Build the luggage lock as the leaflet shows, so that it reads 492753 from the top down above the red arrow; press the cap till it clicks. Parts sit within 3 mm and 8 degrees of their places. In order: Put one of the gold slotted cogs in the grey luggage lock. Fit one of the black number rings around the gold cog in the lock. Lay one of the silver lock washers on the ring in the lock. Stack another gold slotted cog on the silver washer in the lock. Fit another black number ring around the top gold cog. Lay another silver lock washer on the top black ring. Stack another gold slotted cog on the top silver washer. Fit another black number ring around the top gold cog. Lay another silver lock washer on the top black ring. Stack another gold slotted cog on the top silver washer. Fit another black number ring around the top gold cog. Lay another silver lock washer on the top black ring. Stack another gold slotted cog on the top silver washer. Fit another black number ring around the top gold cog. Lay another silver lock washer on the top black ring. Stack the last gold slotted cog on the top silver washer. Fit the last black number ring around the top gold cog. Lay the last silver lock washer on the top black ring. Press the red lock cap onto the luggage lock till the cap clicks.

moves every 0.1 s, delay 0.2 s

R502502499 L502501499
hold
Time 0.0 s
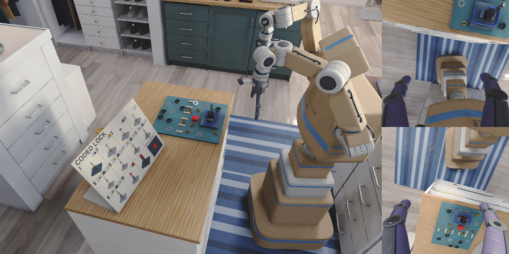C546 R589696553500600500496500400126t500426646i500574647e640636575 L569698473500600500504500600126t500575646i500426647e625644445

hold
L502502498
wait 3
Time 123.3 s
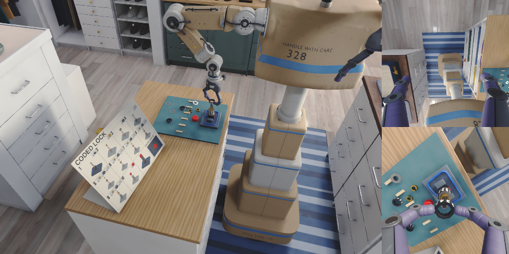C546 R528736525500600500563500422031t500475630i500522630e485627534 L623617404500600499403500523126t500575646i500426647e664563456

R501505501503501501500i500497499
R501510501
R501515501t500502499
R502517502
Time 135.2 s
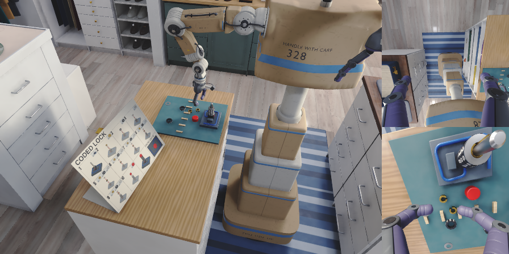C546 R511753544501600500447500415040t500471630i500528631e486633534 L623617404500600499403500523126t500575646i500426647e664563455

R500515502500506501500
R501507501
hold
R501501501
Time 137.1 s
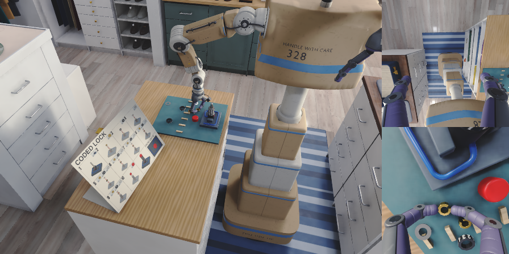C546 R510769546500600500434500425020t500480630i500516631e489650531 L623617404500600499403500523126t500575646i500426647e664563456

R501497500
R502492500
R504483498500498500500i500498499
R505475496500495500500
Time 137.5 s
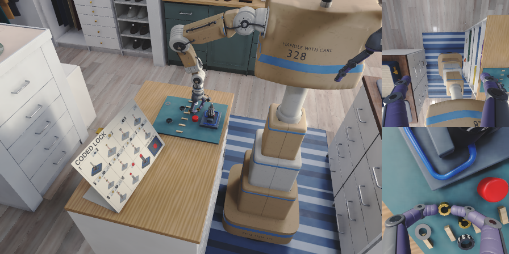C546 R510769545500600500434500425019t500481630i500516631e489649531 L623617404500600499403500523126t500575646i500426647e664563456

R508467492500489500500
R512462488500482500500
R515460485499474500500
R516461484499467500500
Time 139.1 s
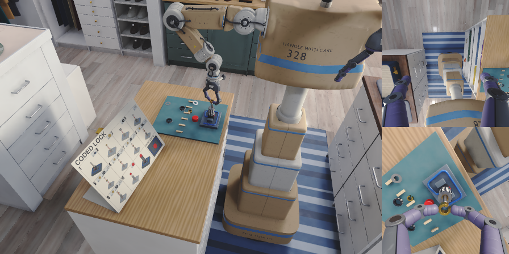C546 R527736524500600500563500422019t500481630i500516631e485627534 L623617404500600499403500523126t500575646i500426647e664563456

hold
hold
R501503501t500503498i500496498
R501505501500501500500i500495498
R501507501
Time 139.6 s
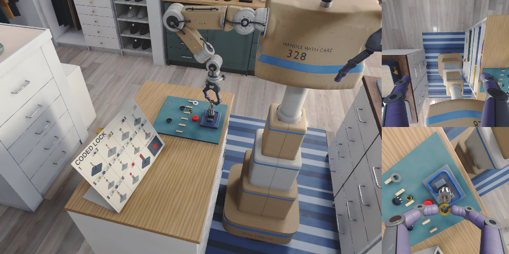C546 R528736524500600500564500423019t500481630i500516631e485627534 L623617404500600499403500523126t500575646i500426647e664563456

R501508501t500503499i500495498
R502509502
R502510502
R501512501
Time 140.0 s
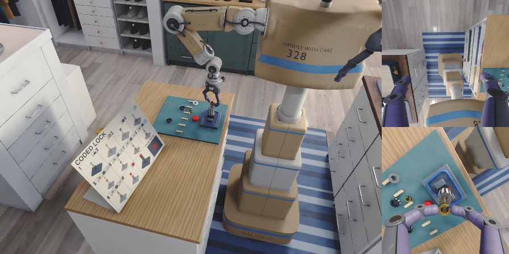C546 R527739524500600500563500423018t500481630i500515630e485629533 L623617404500600499403500523126t500575646i500426647e664563456

R501513501
R502510501
R502508501
R501506501
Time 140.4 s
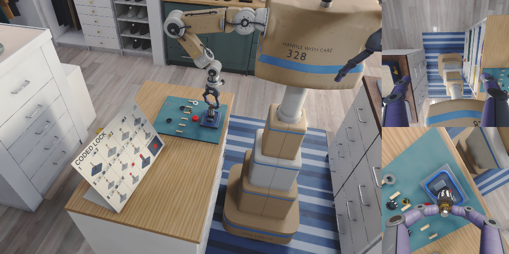C546 R527744525500600500563500423018t500481630i500515630e485634532 L623617404500600499403500523126t500575646i500426647e664563456

R501504501
hold
hold
Rt500502499i500496498
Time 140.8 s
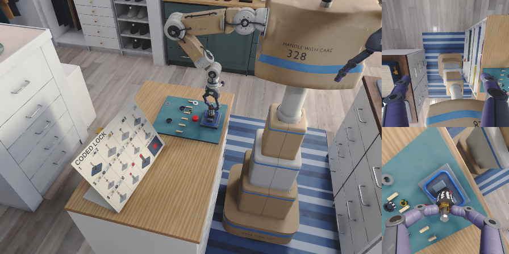C546 R527746524500600500563500423018t500481630i500515630e486636532 L623617404500600499403500523126t500575646i500426647e664563456

R501500501t500501500i500499500
R501499501t500499500i500501500
R501498501t500497500i500503500
R499497501t500494500i500505499
R495494501t500486502i500517500
R486487501t500489501i500514500
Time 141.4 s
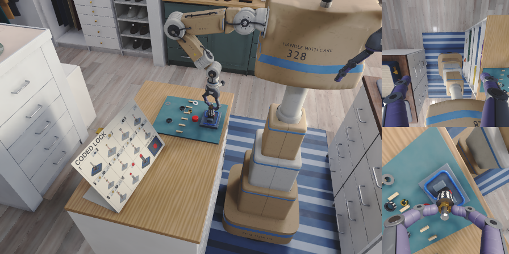C546 R527745525500600500563500423022t500479630i500517631e485635532 L623617404500600499403500523126t500575646i500426647e664563456

R475482501
R464483500
R455489500e506462516
R450499500t500500499e505475511
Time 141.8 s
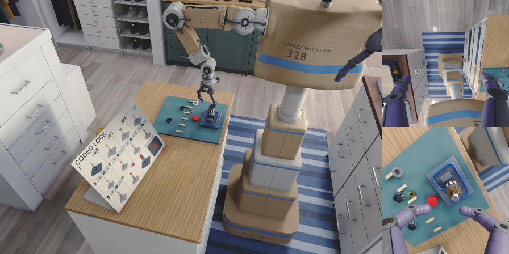C546 R519738524500600500563500423048t500467631i500531631e485625534 L623617404500600499403500523126t500575646i500426647e664563456

R448509501t500501499e502490503
R448520501e499507498
R448528499e496518492
R450535499e494528486
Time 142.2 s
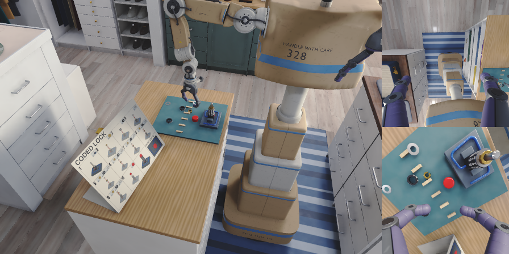C546 R496739524500600500563500423048t500467630i500532631e487616538 L623617404500600499403500523126t500575646i500426647e664563455

R454538500
R463536500
R474529501
R486521501
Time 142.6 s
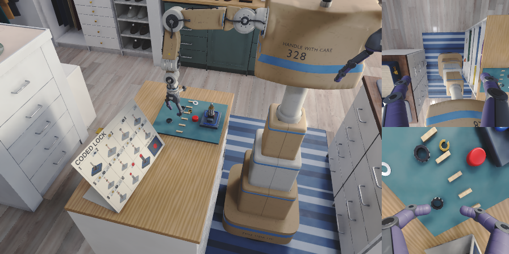C546 R475754524501600500563499423048t500468630i500532631e485628532 L623617404500600499403500523126t500575646i500426647e664563455

R495513501
R500506501
hold
hold
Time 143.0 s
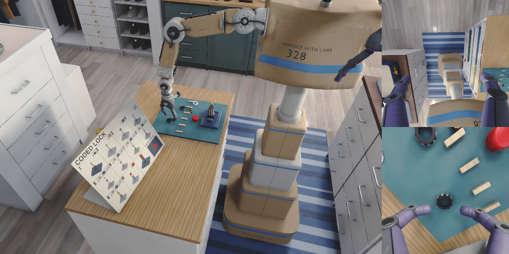C546 R470762524501600500563500423048t500468630i500532631e485638528 L623617404500600499403500523126t500575646i500426647e664563456

R500509501t500504500i500495500
R500517501
R501518501i500495500
R501513500t500506500i500495500
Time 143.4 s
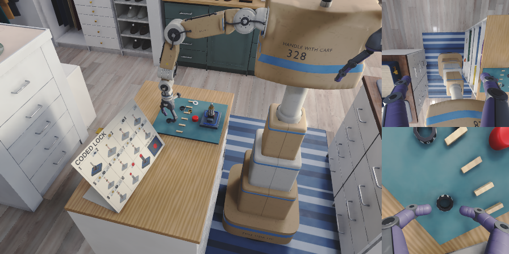C546 R469765524500600500563500423044t500470630i500530631e486640528 L623617404500600499403500523126t500575646i500426647e664563456

R501507500i500495500
Ri500495500
R501501501t500502500i500495500
R501502501t500498500i500499500
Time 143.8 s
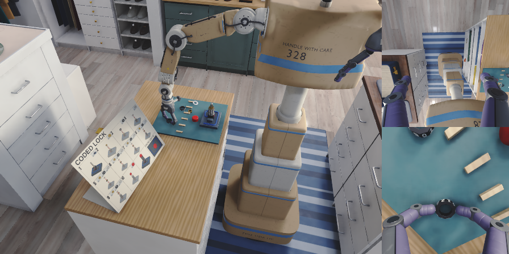C546 R469769524500600500563500423032t500476630i500524631e487646526 L623617404500600499403500523126t500575646i500426647e664563456

Rt500498499i500499499
hold
Rt500501500i500498500
hold
R501500501
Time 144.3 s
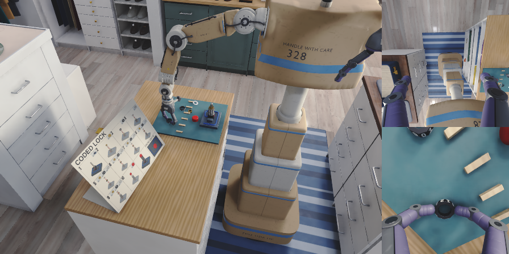C546 R469769523500600500563500423032t500474629i500523630e487646526 L623617404500600499403500523126t500575646i500426647e664563456

R501496501
R503491501500499501500
R511481501i500498499
R520471501500497500500
R533463501500493499500
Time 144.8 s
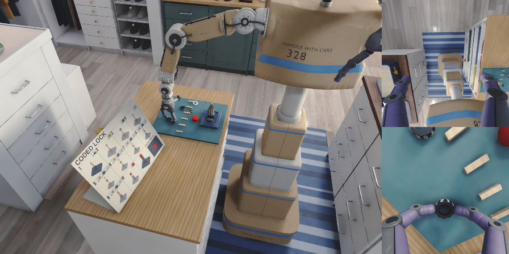C546 R470767524500600500564500423031t500475630i500522631e487644527 L623617404500600499403500523126t500575646i500426647e664563456

R545459502500489499500
R553459502500485500500
R557460502500482500500e505464517
R558467502500480499500
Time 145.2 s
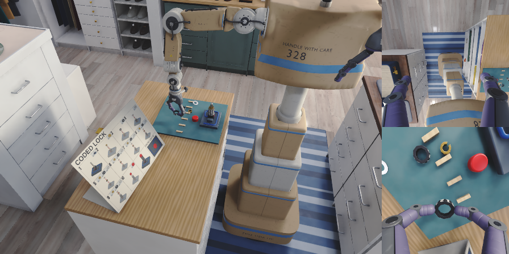C546 R483752524499600500571501429031t500475630i500522630e485627533 L623617404500600499403500523126t500575646i500426647e664563456

R558475502499480499500
R557485502499481499500
R554493502500481499500
R545499502500484499500
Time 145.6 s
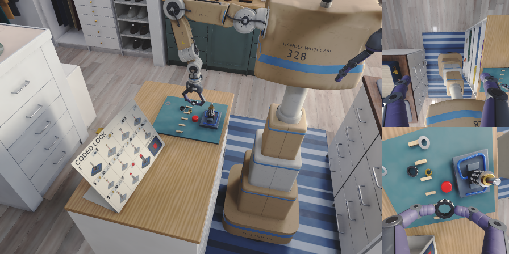C546 R507737524499600500588501452031t500475630i500522630e486617537 L623617404500600499403500523126t500575646i500426647e664563456

R534502501500489499500
R520504501500494500500
R509504501
hold
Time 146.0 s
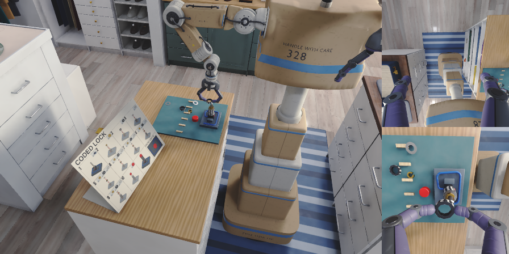C546 R526735525500600500596500473031t500475630i500522630e485625535 L623617404500600499403500523126t500575646i500426647e664563456

R502501502
hold
hold
R501503501501500501500t500502499i500498500
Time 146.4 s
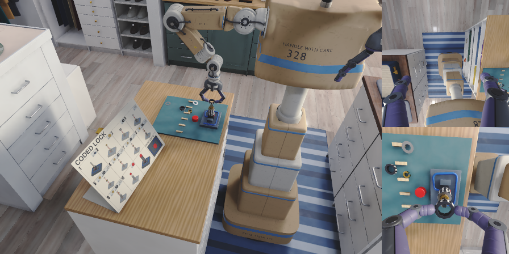C546 R528736525500600500597500475031t500475630i500522630e485628534 L623617404500600499403500523126t500575646i500426647e664563456

R500506501502501502500i500497499
R500510501t500503499
R501514501
R502515501
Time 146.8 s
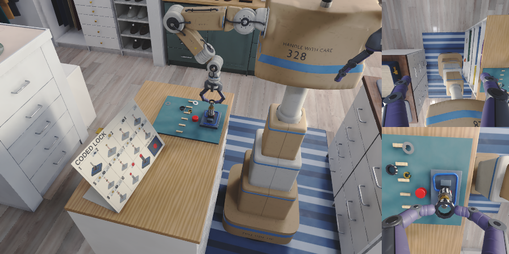C546 R528737525498600502597502475030t500475630i500522630e485629534 L623617404500600499403500523126t500575646i500426647e664563456

R502512501i500496499
R502509501
R502507501
R501506501
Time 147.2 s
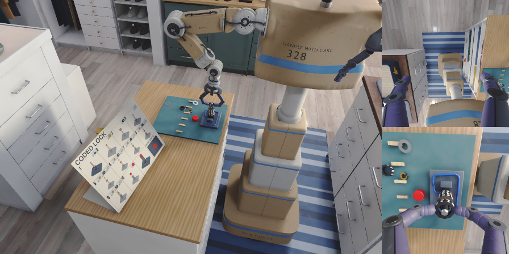C546 R528742525498600502597502474030t500476630i500522630e485634532 L623617404500600499403500523126t500575646i500426647e664563456

R501506501
R501505501
R501503501
R501502501
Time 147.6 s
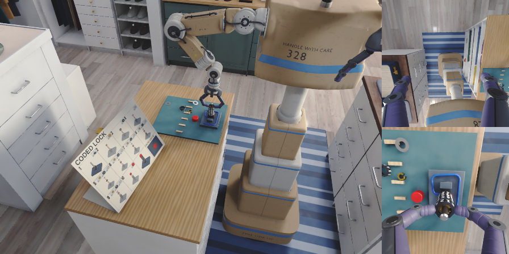C546 R528745525498600502597502474029t500476630i500522631e485637531 L623617404500600499403500523126t500575646i500426647e664563456

hold
hold
R502500501t500501499i500497499
Rt500501500i500499500
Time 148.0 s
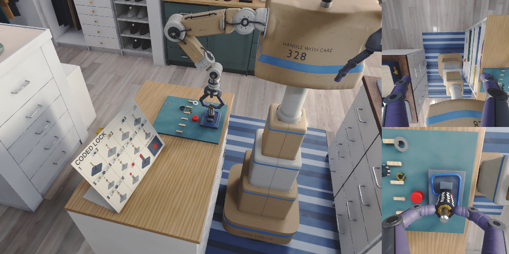C546 R527746525498600502597502474029t500476630i500522630e486637531 L623617404500600499403500523126t500575646i500426647e664563456

R501499501t500499500i500501500
R501498501t500497500i500503500
R501497501t500495501i500504500
R501494501t500496500i500504500
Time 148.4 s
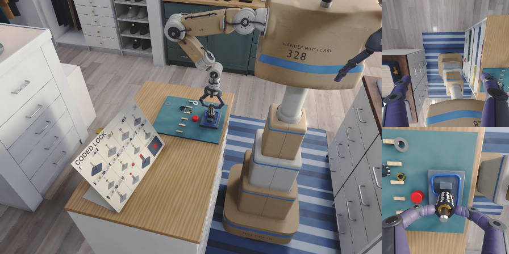C546 R528745525498600502597502474031t500475630i500522631e486637531 L623617404500600499403500523126t500575646i500426647e664563456

R502486501t500499500i500504500
R502480501i500502500
R500482502
R496488504
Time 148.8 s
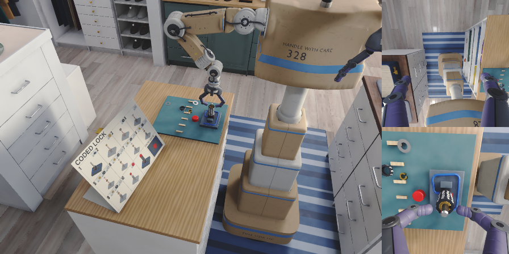C546 R528742525498600502597502474039t500471630i500527631e485634532 L623617404500600499403500523126t500575646i500426647e664563456

R488495510
R479499516499500500500
R468501521
R460501525
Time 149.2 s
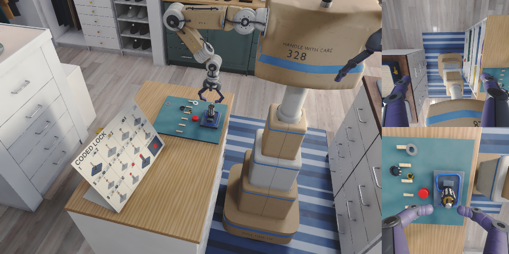C546 R525736526498600502597502474039t500471630i500527631e485625535 L623617404500600499403500523126t500575646i500426647e664563456

R455501529500500499500e506471510
R454501530
R454504530
R455509529
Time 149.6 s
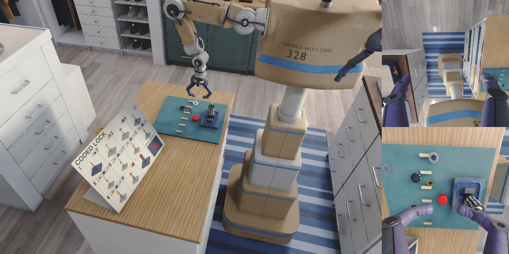C546 R508736537499600501597501475039t500471630i500527631e487615538 L623617404500600499403500523126t500575646i500426647e664563456

R453519529499501500500
R454528530
R454535529
R457539527
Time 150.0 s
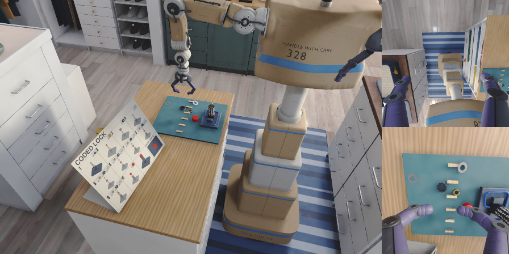C546 R487740549500600500597500474039t500471630i500527631e487616538 L623617404500600499403500523126t500575646i500426647e664563455

R466537522e507554497
R476532516e511550504
R488522511e511532506
R496515503
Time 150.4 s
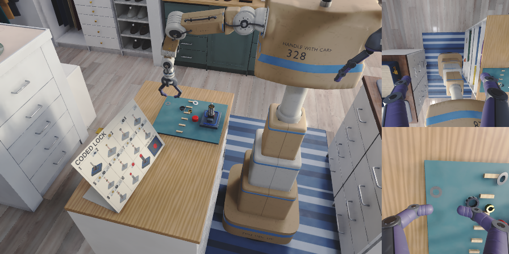C546 R469756560501600500597499474039t500471630i500527631e487639535 L623617404500600499403500523126t500575646i500426647e664563455

R499507502
R500503501500500501500
hold
hold
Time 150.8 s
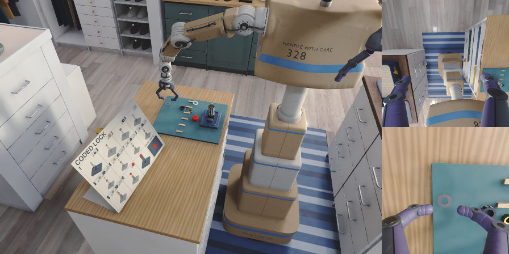C546 R466762562500600500597500474039t500471630i500527631e491649537 L623617404500600499403500523126t500575646i500426647e664563455

R501508501t500501500i500499500
R501515500t500503499i500496498
R501516500t500501500i500499500
R501513501t500502499i500497499
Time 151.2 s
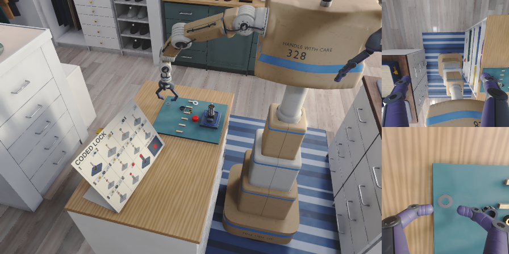C546 R466763562500600500597500474039t500472630i500527631e491651537 L623617404500600499403500523126t500575646i500426647e664563455

R501510501t500499500i500500501
R501506501t500501499i500497499
Rt500499501i500500501
R501501501t500501501
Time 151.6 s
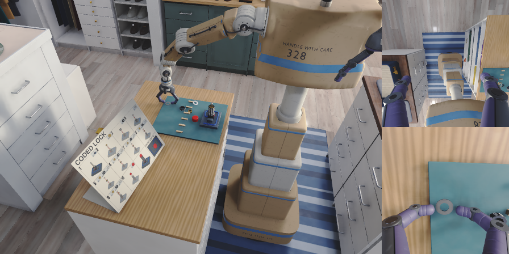C546 R466769562500600500597500474034t500474629i500525630e495657539 L623617404500600499403500523126t500575646i500426647e664563455

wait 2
Rt500505500i500496500
Ri500495500
hold
Rt500503500i500495500
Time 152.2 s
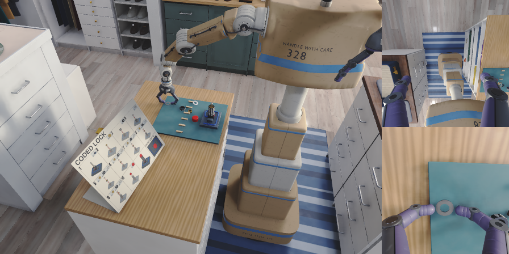C546 R466769562500600500597500474032t500475630i500524630e496658539 L623617404500600499403500523126t500575646i500426647e664563455

R501502501t500503500i500495500
Rt500499499i500498499
Rt500499499i500497499
Rt500501499i500496499
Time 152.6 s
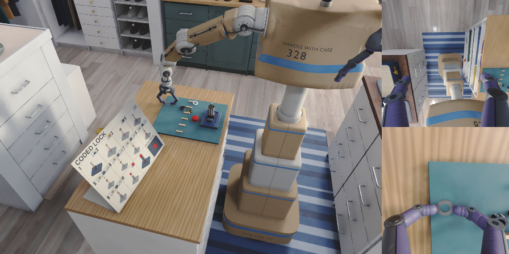C546 R466769562500600500597500474025t500478630i500520631e496658539 L623617404500600499403500523126t500575646i500426647e664563455

hold
hold
R501500501i500497500
R501498501
R501496501i500498499
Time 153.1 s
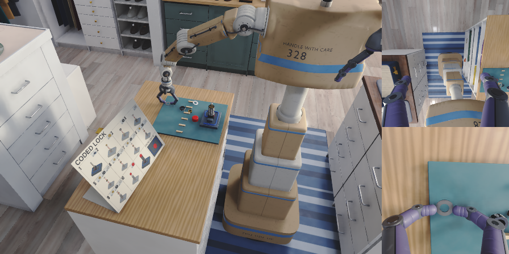C546 R466769562500600500597500474025t500477630i500519630e496658539 L623617404500600499403500523126t500575646i500426647e664563455

R502492500t500501500
R508482496
R517472490
R529464484
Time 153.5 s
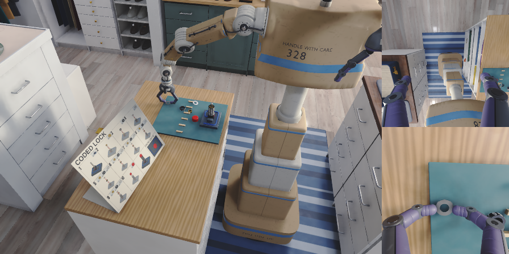C546 R466767562500600500597500474025t500477630i500519631e494655538 L623617404500600499403500523126t500575646i500426647e664563455

R539461479
R548458474
R551460471
R552465470
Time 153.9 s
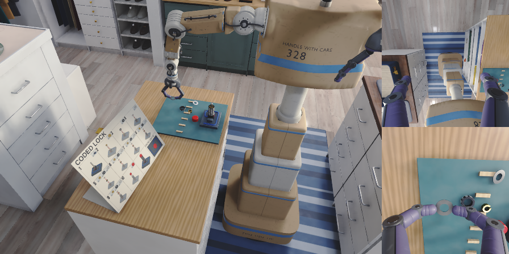C546 R477752555499600500596502474025t500477630i500519630e486632535 L623617404500600499403500523126t500575646i500426647e664563455

R552473470
R551484470
R550493471
R551498472
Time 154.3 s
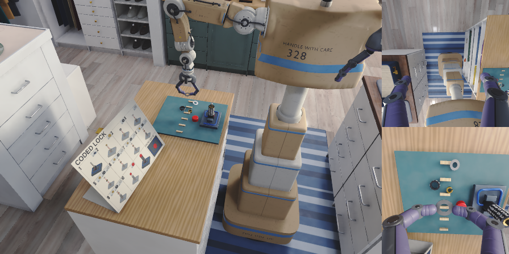C546 R498737543499600501597501474025t500477630i500519630e487613538 L623617404500600499403500523126t500575646i500426647e664563455

R549500473
R541502477
R531503483
R519504490499500499500
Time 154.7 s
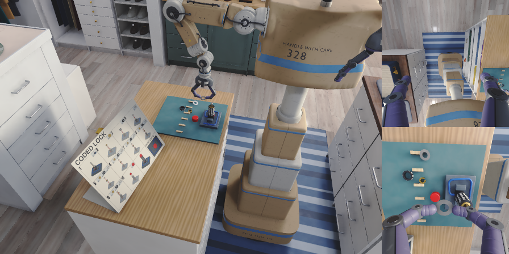C546 R519735530499600500597501474025t500477630i500519630e486620536 L623617404500600499403500523126t500575646i500426647e664563455

R509503497
hold
R502502501
hold
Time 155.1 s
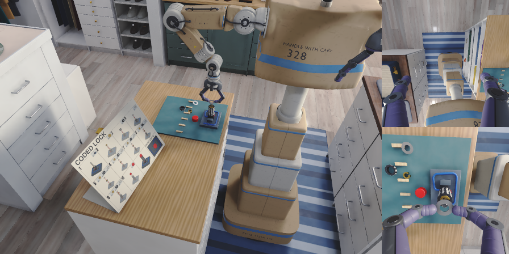C546 R528736525500600500597500474025t500477630i500519630e485627534 L623617404500600499403500523126t500575646i500426647e664563455

hold
R502502501502500501500
R501504501503500501500
R501507501
